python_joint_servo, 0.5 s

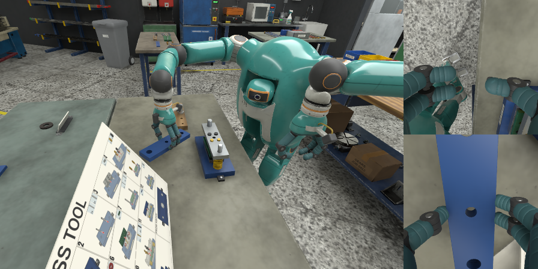R joints 96 34 -74 70 90 -89 -50, 552 -58 80, 0 0 -100, -27 96 0, 49, tips 0 -33 145, 12 33 147, -12 33 146. L joints 95 100 -72 126 -72 87 22, 348 330 176, 0 0 -100, 89 -45 0, 30, tips 0 24 130, 12 -23 131, -12 -23 131. Torso joints 471. Base. Camera 834 517 553, -51 -65 -57, -80 60 3
right.servo_j([1.682, 0.594, -1.285, 1.223, 1.574, -1.553, -0.864])
right.gripper.move(0.049)
right.move_thumb(0.000, -0.033, 0.145)
right.move_index(0.012, 0.033, 0.147)
right.move_middle(-0.012, 0.033, 0.146)
left.servo_j([1.651, 1.742, -1.255, 2.204, -1.256, 1.525, 0.377])
left.gripper.move(0.030)
left.move_thumb(0.000, 0.024, 0.130)
left.move_index(0.012, -0.023, 0.131)
left.move_middle(-0.012, -0.023, 0.131)
torso.move(0.471)
base.move(0.000, 0.000, 0.000)

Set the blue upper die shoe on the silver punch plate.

right.servo_j([1.778, 0.509, -1.272, 1.129, 1.622, -1.614, -0.230])
right.gripper.move(0.034)
right.move_thumb(0.000, 0.003, 0.130)
right.move_index(0.012, 0.004, 0.138)
right.move_middle(-0.012, 0.004, 0.137)
left.servo_j([1.648, 1.743, -1.257, 2.207, -1.257, 1.522, 0.378])
left.move_middle(-0.012, -0.024, 0.131)
